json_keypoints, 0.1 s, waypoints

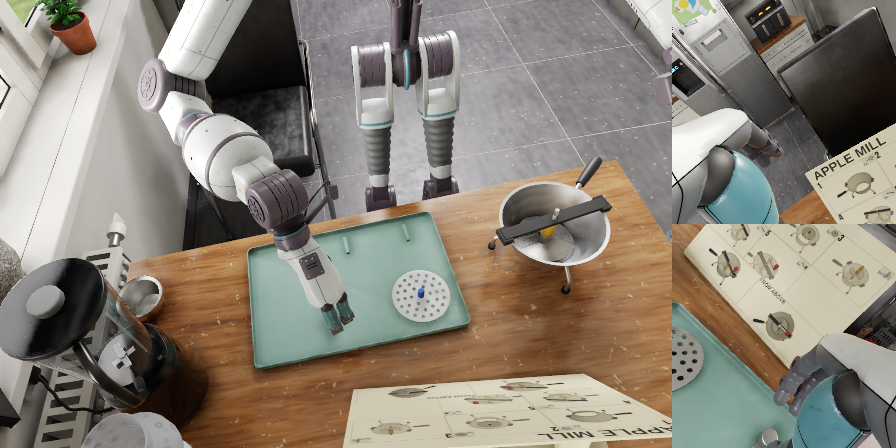R 567 -253 838, -1 0 -100, 95 32 -1, 39, tips 22 28 153, 34 88 154, 9 88 155. L 771 184 1174, 0 0 -100, -100 0 0, 119, tips 22 14 152, 30 -130 154, 6 -130 154. Camera 962 -180 1645, -59 -5 -81, 8 99 -12
{"right": {"points": [567.5, -252.7, 957.8, 538.5, -262.4, 838.0, 594.8, -243.5, 837.6], "thumb": [21.6, 28.4, 153.4], "index": [34.0, 88.1, 154.2], "middle": [8.9, 88.2, 154.6]}, "left": {"points": [771.0, 183.5, 1294.4, 701.5, 183.8, 1174.5, 840.5, 183.6, 1174.4], "thumb": [21.5, 13.6, 151.9], "index": [29.9, -129.6, 153.6], "middle": [5.8, -130.1, 154.5]}}

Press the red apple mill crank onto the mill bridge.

{"right": {"points": [569.7, -252.2, 955.8, 541.8, -261.9, 835.9, 597.2, -243.2, 835.7], "thumb": [21.7, 28.1, 153.4], "index": [34.0, 88.2, 154.1], "middle": [8.9, 88.3, 154.6]}, "left": {"points": [769.3, 183.9, 1295.6, 700.3, 183.5, 1175.4, 839.3, 183.4, 1175.9]}}
